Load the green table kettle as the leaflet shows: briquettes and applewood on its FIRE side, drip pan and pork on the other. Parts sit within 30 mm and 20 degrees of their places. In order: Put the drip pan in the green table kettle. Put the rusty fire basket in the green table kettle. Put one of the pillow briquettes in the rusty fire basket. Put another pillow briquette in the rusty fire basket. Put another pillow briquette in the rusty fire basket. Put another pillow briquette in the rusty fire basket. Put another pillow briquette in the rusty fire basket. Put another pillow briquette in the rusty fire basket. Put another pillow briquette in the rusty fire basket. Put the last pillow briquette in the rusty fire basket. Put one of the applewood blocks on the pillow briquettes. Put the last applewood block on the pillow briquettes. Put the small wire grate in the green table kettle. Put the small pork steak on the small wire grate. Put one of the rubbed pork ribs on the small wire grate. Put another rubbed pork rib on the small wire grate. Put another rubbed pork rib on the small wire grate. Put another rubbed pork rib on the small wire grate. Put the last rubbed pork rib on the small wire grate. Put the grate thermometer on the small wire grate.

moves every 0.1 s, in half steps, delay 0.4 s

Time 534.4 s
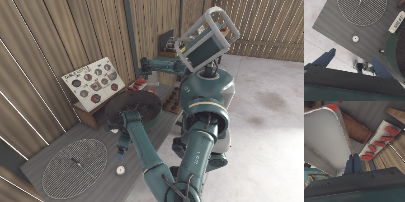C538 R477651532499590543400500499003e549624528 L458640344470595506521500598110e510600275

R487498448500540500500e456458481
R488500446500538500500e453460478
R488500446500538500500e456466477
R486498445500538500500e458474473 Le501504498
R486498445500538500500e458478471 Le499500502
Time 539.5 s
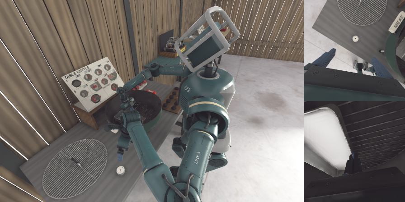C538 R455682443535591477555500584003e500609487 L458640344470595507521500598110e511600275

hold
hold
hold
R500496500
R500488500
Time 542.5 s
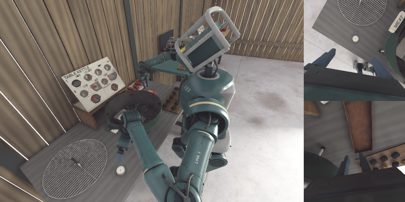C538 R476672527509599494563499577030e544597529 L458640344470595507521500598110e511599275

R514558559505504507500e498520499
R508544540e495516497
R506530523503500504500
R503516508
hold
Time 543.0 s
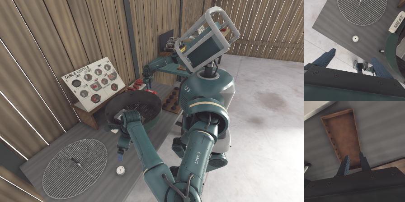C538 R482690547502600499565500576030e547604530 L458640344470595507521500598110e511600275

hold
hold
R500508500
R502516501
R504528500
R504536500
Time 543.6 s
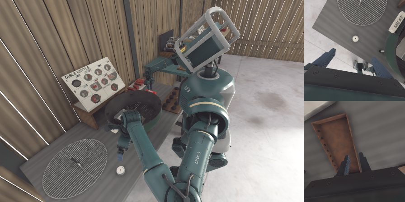C538 R483696551500600500565500576030e547606530 L458640344470595507521500598110e511600275

R504538500
R502534501
R502528501
R500526500
R500524500
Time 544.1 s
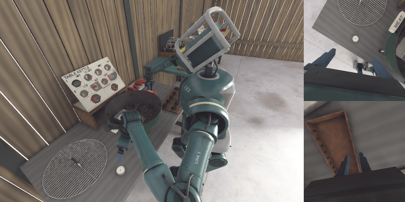C538 R484701551500600500565500576030e545609529 L458640344470595507521500598110e511600275

R500524500
R500518500
R500512500500500500470
R500506500
R500504500
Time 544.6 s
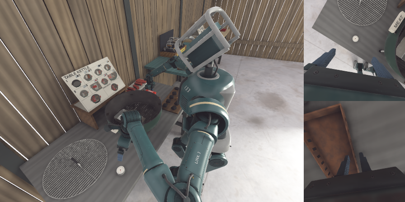C538 R484709551500600500565500576030e543613528 L458640344470595507521500598110e511600275

hold
hold
hold
hold
R500500500500500500500
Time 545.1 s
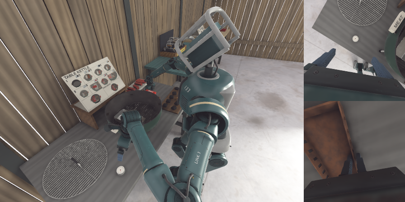C538 R484712551500600500565500576009e542615527 L458640344470595507521500598110e511600275

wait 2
R500492500
R500482500
R500460500
R500440500
R500424500
R499418497
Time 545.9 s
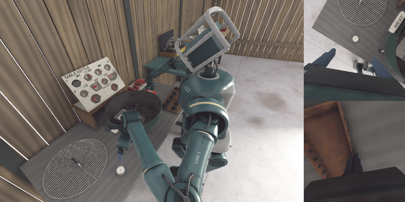C538 R484712551500600500566500576003e542615527 L458640344470595507521500598110e511600275

R498414495
R497412492
R497408485e524464506
R498404478
R497398476498498499500
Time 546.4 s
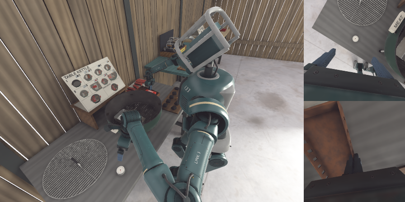C538 R484696551500600501565499576003e548607530 L458640344470595507521500598110e511600275

R495396475
R494398468
R493406458499498502500
R490428438499496502500
R486450418498496499500e491480495
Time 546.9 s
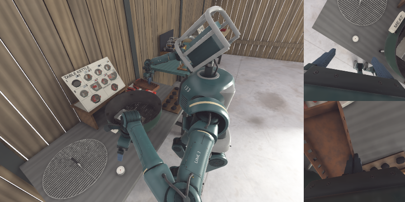C538 R483671547500600501565499576003e555598532 L458640344470595507521500598110e511599275

R483474403498494499500e483480493
R483488394e479486493
R482496391499494502500e471488491
R482496391497494501500e465484489
R482498391498494499500
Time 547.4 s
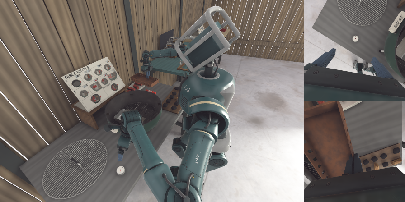C538 R481650534500600501564499577003e557593532 L458640344470595507521500598110e511599275

R482498391500494500500
R482502391499494502500
R481506393497494501500
R483516399e442488469
R486530407497496501500e444494469
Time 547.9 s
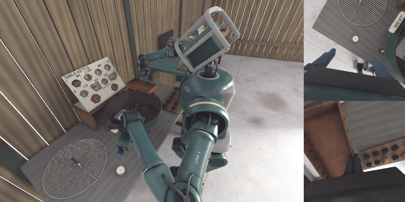C538 R476649505501600501560499580003e548589529 L458640344470595507521500598110e511599275

R488540428499496502500e451504472
R490542450e462510478
R496532473
R499520488
R499508497
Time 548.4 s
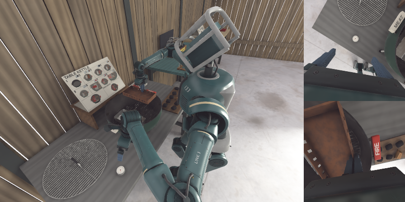C538 R472653477500600500556499583003e532586521 L458640344470595507521500598110e511600275

R500502500
hold
R500498500497498501500
hold
hold
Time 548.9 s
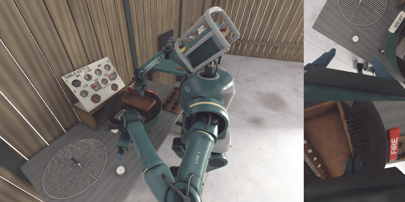C538 R471661470500600500555500583003e526588518 L458640344470595507521500598110e511600275

R498506499
R496516498
R497534496
R499546497
R498552499
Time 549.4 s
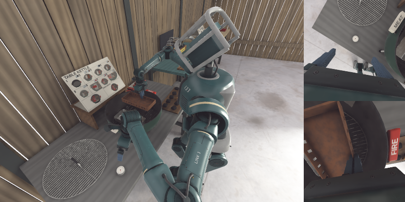C538 R471661470500600500554500584003e527588518 L458640344470595507521500598110e511600275

R499552502
R500546500
R500538500502500501500
R500530500
R500528500
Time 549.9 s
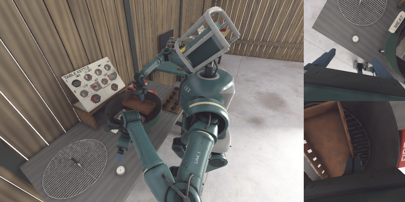C538 R470670470500600500554500584003e524592517 L458640344470595507521500598110e511600275

R500526500
R500524500
R500516500
R498510499
hold
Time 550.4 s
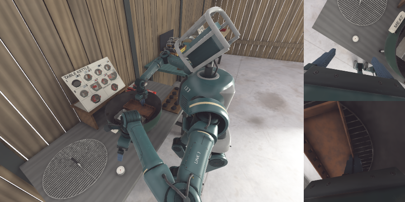C538 R470680470500600501554499584003e522597516 L458640344470595507521500598110e511600275

R501500498
hold
hold
R500500500500500500516
hold
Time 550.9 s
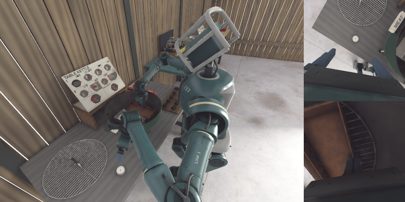C538 R470686470500600501554499584003e521600516 L458640344470595507521500598110e511600275

hold
hold
hold
R502492501e502490501
R502480501e504484502
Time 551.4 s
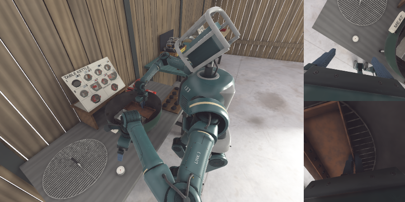C538 R470685469500600501554499584011e521600516 L458640344470595507521500598110e511600275

R501462503e509476505
R502444505500496500500
R509426518500490500500
R516416533500484500500
R523418551501476498500
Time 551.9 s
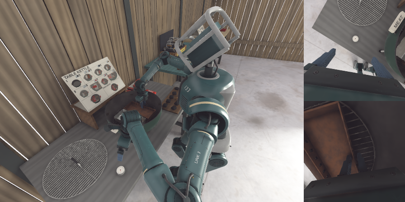C538 R470684470500600501554499584019e522598516 L458640344470595507521500598110e511599275

R527422561502470496500
R530436568504466497500
R531452570503464499500
R534472574504462497500
R534484577502462496500e560504523
